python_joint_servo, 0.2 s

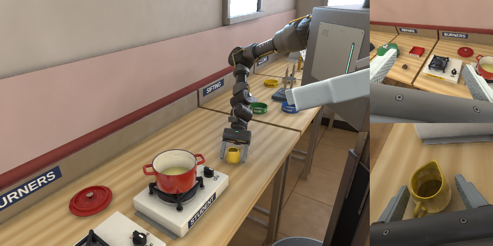R joints 57 51 -119 117 10 -12 -132, 380 -127 874, 29 77 -57, 93 -36 0, 76. L joints 64 117 -42 143 -30 -6 -80, 413 446 1357, 93 -20 -31, -30 -89 -34, 110. Torso joints 842. Camera 536 711 1464, 3 -89 -45, -100 -1 -6
right.servo_j([0.992, 0.889, -2.074, 2.040, 0.166, -0.218, -2.298])
right.gripper.move(0.076)
left.servo_j([1.125, 2.046, -0.733, 2.492, -0.521, -0.110, -1.403])
left.gripper.move(0.110)
torso.move(0.842)

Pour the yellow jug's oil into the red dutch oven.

right.servo_j([1.013, 0.903, -2.070, 2.073, 0.148, -0.235, -2.286])
left.servo_j([1.125, 2.047, -0.734, 2.492, -0.521, -0.110, -1.403])
